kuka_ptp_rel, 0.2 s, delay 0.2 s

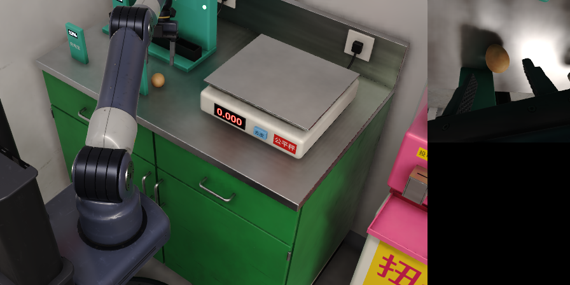R joints -30 69 26 -1 108 -3, 558 284 76, -34 -22 -91, 54 -84 0, 67. Torso joints 493. Camera -428 -644 1049, 58 42 -70, 60 -80 2

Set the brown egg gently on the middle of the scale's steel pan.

PTP_REL {A1 -0.02, A2 -0.04, A3 0.13, A4 0.01, A5 -0.09, A6 0.02}
